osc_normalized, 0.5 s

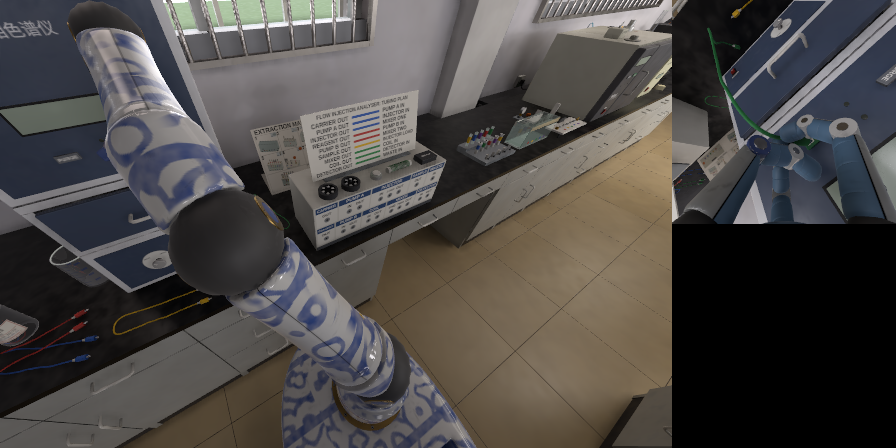R 605 220 475, 50 20 -85, 79 31 53, 13, tips 0 29 103, 8 0 128, -8 0 128. Base. Head -30 47. Camera 9 111 749, 59 -34 -73, -50 -87 0

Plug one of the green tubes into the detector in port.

[-0.013, -0.009, 0.315, 0.061, -0.159, -0.005, 0.81, 0.000, 0.000, 0.000, 0.000, 0.000, 0.000, 0.000, 0.000, 0.000, 0.000, 0.000, 0.000, 0.000, 0.000]
